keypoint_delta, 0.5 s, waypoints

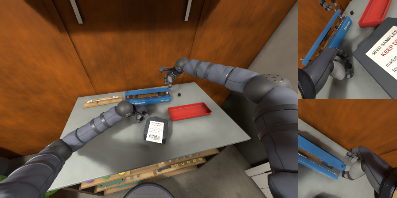R 139 413 590, 0 100 0, -16 0 99, 44, tips 15 18 125, 24 77 125, 6 76 125, -10 40 66, -21 39 59. L -48 530 383, 0 100 0, -43 0 -90, 38, tips 15 -21 124, 24 -73 126, 6 -73 125, -10 -41 66, -21 -39 59. Base. Head 0 43. Camera 546, 0 68 73, 100 0 0

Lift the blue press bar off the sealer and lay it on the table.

R500500500501500496499500504t500500500i500500500m500500500r500500500l500500500 L453401571515500490487500511t500503500i500497500m500497500r500500500l500500500 B500500500 E501500
